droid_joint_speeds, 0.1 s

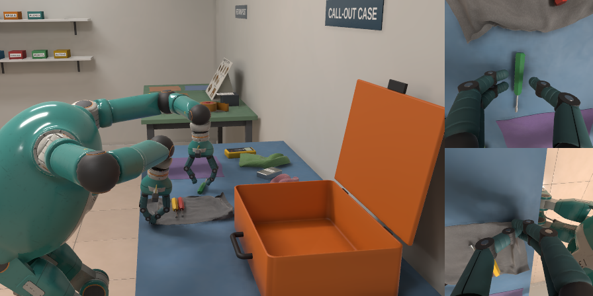R joints 84 96 -50 139 -72 77 66, 329 -223 824, -14 20 -97, -99 0 14, 0, tips 0 -3 145, 12 -4 144, -12 4 147. L joints 118 48 -75 99 -85 90 -120, 503 43 841, 1 0 -100, -96 28 -1, 33, tips 0 26 145, 12 -25 146, -12 -25 146. Torso joints 343. Base. Camera 346 -1591 1419, 13 95 -27, 99 -14 -1

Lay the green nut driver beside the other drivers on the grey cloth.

[0.00, 0.00, 0.00, 0.00, 0.00, 0.00, 0.00, 1.00, 0.000, 0.000, 0.000, 0.000, 0.000, 0.000, 0.000, 0.000, 0.000, -0.06, 0.00, -0.03, 0.00, -0.06, -0.05, -0.01, 0.73, 0.000, 0.000, 0.000, 0.000, 0.000, 0.000, 0.000, 0.000, 0.000, 0.000, 0.000, 0.000, 0.00]
